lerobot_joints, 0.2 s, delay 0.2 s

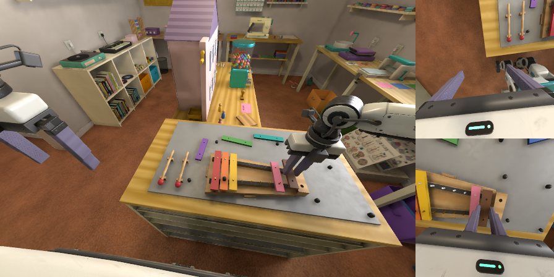R joints 104 51 -115 107 -86 74 53, 444 -253 91, 0 0 -100, -1 -100 0, 27. L joints 128 88 -100 128 109 -111 43, 293 373 259, 0 0 -100, 0 -100 0, 128. Torso joints 365. Base. Head 8 47. Camera 149 11 534, 68 9 -73, 13 -99 0
{"right_j1.pos": 103.5, "right_j2.pos": 51.3, "right_j3.pos": -114.8, "right_j4.pos": 106.7, "right_j5.pos": -85.8, "right_j6.pos": 74.2, "right_j7.pos": 53.4, "right_grip.pos": 21, "left_j1.pos": 127.9, "left_j2.pos": 87.8, "left_j3.pos": -100.4, "left_j4.pos": 127.8, "left_j5.pos": 108.8, "left_j6.pos": -110.5, "left_j7.pos": 43.3, "left_grip.pos": 100, "t1.pos": 365.2, "forward.pos": 0.0, "left.pos": 0.0, "turn_left.pos": 0.0, "pan.pos": 7.6, "tilt.pos": 46.6}

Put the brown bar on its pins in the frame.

{"right_j1.pos": 103.1, "right_j2.pos": 51.0, "right_j3.pos": -114.8, "right_j4.pos": 106.7, "right_j5.pos": -86.1, "right_j6.pos": 73.8, "right_j7.pos": 53.8, "right_grip.pos": 0, "left_j1.pos": 127.9, "left_j2.pos": 87.8, "left_j3.pos": -100.4, "left_j4.pos": 127.8, "left_j5.pos": 108.8, "left_j6.pos": -110.5, "left_j7.pos": 43.3, "left_grip.pos": 100, "t1.pos": 365.2, "forward.pos": 0.0, "left.pos": 0.0, "turn_left.pos": 0.0, "pan.pos": 7.6, "tilt.pos": 46.6}
